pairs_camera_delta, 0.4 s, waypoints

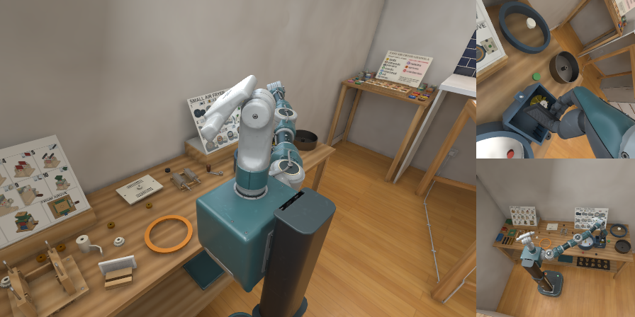R 220 -166 1379, -10 98 19, 64 -8 76, 3, tips 14 37 124, 23 55 125, 6 55 125, -10 43 56, -22 42 51. Base. Camera 815, 5 -83 -55

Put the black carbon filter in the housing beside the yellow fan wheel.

position x=-4 y=+4 z=+5 rotation rx=+0.6 ry=-0.5 rz=-0.2 grip=-3 thumb thumb_x=+1 thumb_y=+15 thumb_z=-5 index index_x=-2 index_y=-8 index_z=-3 middle middle_x=-1 middle_y=-8 middle_z=-4 ring ring_x=+0 ring_y=-1 ring_z=+0 little little_x=+0 little_y=+0 little_z=+0 | base forward=+0 left=+0 turn_left=+0.0
